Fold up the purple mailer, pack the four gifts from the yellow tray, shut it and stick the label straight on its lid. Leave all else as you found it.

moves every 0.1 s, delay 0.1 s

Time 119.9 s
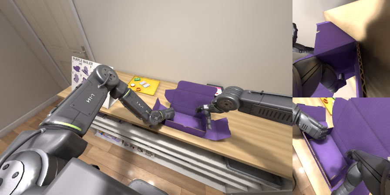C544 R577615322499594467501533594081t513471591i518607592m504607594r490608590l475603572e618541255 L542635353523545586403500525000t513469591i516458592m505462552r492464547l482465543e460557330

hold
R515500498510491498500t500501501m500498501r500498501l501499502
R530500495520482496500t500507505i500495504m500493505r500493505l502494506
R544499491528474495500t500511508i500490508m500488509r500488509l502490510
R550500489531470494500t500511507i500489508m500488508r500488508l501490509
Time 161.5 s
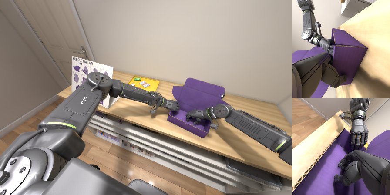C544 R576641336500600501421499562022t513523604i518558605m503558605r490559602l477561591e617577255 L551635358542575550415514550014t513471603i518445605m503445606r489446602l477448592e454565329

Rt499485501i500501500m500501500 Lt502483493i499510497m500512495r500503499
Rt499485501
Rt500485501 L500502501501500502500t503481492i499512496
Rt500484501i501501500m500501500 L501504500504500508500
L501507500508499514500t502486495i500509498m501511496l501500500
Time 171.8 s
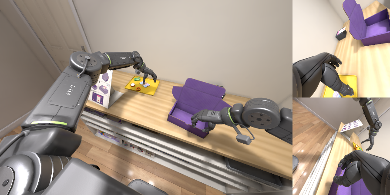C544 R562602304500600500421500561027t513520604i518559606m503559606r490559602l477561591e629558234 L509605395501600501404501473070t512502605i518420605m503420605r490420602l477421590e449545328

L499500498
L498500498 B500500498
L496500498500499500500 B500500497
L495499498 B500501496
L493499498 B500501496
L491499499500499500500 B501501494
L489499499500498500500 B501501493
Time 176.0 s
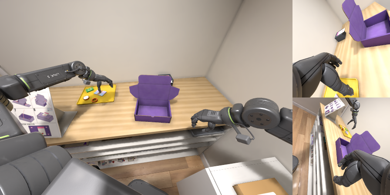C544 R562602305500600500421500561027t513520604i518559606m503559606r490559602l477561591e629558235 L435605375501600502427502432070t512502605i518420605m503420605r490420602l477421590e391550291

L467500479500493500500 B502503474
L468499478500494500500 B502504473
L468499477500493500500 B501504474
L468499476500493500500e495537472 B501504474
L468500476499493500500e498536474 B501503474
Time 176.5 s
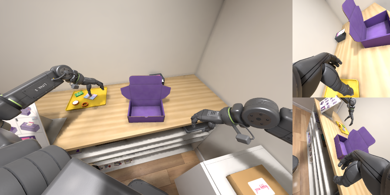C544 R562602305500600500421500561027t513520604i518559606m503559606r490559602l477561591e629558235 L423605367501600502433502426070t512502605i518420605m503420605r490420602l477421590e385566279

L469500476499493501500 B502503474
L471500476499494501500 B502504475
L472499476500494501500 B502504475
L471499475500494500500e501522476 B501504475
L472499475500493500500e502520477 B501503476
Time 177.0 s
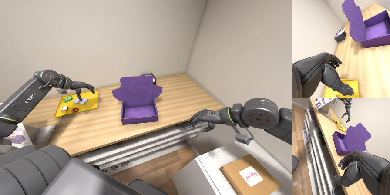C544 R562603305500600500421500561027t513520604i518559606m503559606r490559602l477561591e629558235 L411606359501600502440502420070t512502605i518420605m503420605r490420602l477421590e384578269

L473499474500493500500e502518478 B501503477
L474499475499494501500e502515478 B501503477
L476499475499494501500 B501503477
L476499475499494501500 B502503477
L477499475500494500500 B502503478
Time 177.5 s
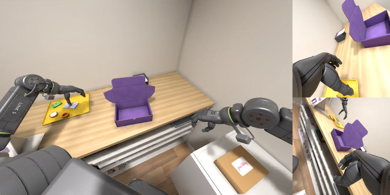C544 R562602305500600500421500561027t513520604i518559606m503559606r490559602l477561591e629558235 L401605350501600502447502415070t512502605i518420605m503420605r490420602l477421590e386585260

L478499476500495500500 B501503479
L479499476500495500500 B501503480
L480499476500495500500 B501503480
L481500477499495500500 B501503481
L482500478499495500500 B501503482
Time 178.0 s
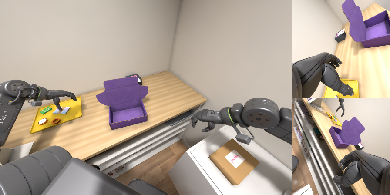C544 R562602305500600500421500561027t513520604i518559606m503559606r490559602l477561591e629558235 L392605341501600502454502411070t512502605i518420605m503420605r490420602l477421590e387589252

L483499478500495501500e501499481 B501503482
L484499478500495501500e501498480 B501502483
L485499479500496501500e501497481 B501502484
L486499480500496500500e501498483 B501502485
L487499481500496500500e501498484 B501502485
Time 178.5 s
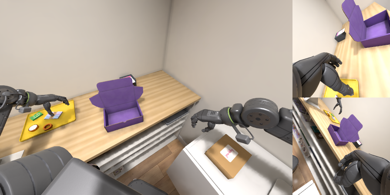C544 R562603305500600500421500561027t513520604i518559606m503559606r490559602l477561591e629558235 L386606333500600502459502409070t512502605i518420605m503420605r490420602l477421590e387589245

L488499482500496500500 B501502486
L489499483 B501502487
L490499484500497500500 B500502489
L490499485500497500500 B500501490
L491499486500497500500 B500501490
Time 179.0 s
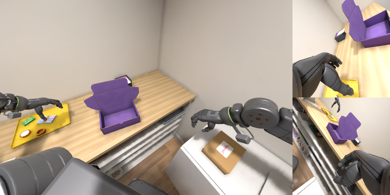C544 R562603305500600500421500561027t513520604i518559606m503559606r490559602l477561591e629558235 L381606327500600502464502407070t512502605i518420605m503420605r490420602l477421590e388589239

L493499487500497500500 B501501491
L494499489 B501502492
L494500490499498500500e501497490 B501501493
L495500491 B500501494
L496499491500498500500 B500501495
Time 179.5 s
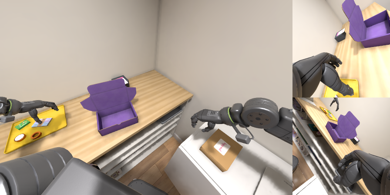C544 R562603305500600500421500561027t513520604i518559606m503559606r490559602l477561591e629558235 L378606323500600501467501406070t512502605i518420605m503420605r490420602l477421590e389589235

L497498492 B500501496
L497499494 B500500497
B500500498
hold
hold
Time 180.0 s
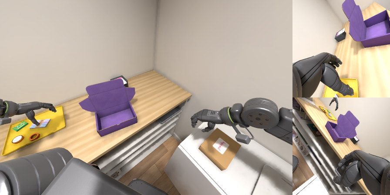C544 R562603305500600500421500561027t513520604i518559606m503559606r490559602l477561591e629558235 L377606321500600502468502405070t512502605i518420605m503420605r490420602l477421590e389589234

hold
R500501499 L500500499
R500506499e500506500 L500505499e500506500
R500515499e500515500 L501514499e500515500
R501524499e500524500 L501524499e500524499
R501531499e500530500 L501531499e501530499
R501533499e500531499 L500533499e501531499
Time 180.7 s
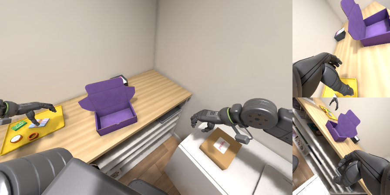C544 R562603305500600500421500561027t513520604i518559606m503559606r490559602l477561591e629558235 L377606321500600502468502405070t512502605i518420605m503420605r490420602l477421590e389589234

R500530498e500530500 L500531499e501530499
R500523498e500527500 L500523498e499527501
hold
R500506499
hold
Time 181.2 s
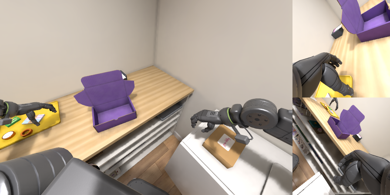C544 R562603305500600500421500561027t513520604i518559606m503559606r490559602l477561591e629558235 L377606321500600502468502405070t512502605i518420605m503420605r490420602l477421590e389589233

hold
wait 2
Lt500501500i500498501m500499500r500502500
Lt500504499i501495500m501497500r500520496l500508502
Lt500507499i502494499m501493500r501541480l503532498
Lt501507499i502494499m502492500r502540463l506546478
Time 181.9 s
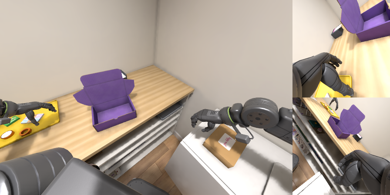C544 R562602305500600500421500561027t513520604i518559606m503559606r490559602l477561591e629558235 L377605320500600502468502405073t512503605i518417606m503419605r490425602l477423591e389589234

Lt501505499r502525462l504535460
Ll501513463
hold
Lr500501495l501500495
L495500501500498500500t499497501i500506501m500503500r500500496l501500498
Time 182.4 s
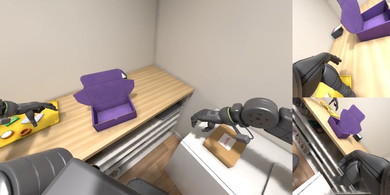C544 R562603305500600500421500561027t513520604i518559606m503559606r490559602l477561591e629558235 L377605320500600502468502405081t513510603i520411604m505411606r492467560l482467552e389589234

L477502506500493500500t499496501i500508501m500504500e492482500
L457504511500487500500t500496501m500504500e486467502
L442505515500482500500t500495501i500503500m500504500e482455506
L435505517501480500500t500495500m500504500e483456513
L433505518501479501500i500501500m500504500
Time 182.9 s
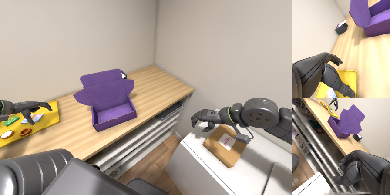C544 R562602305500600500421500561027t513520604i518559606m503559606r490559602l477561591e629558235 L367606323501600501478501403076t513506605i520419605m505415605r492467556l483467550e386581234

L432504518501479501500t500494501i500504500r500500499l500500499
L432504518501478502500t500500499i500501500m500500499
L437504517501480501500t500501500i500499500m500501500
L451503512501484502500t500502499e496494531
L468502508500489502500
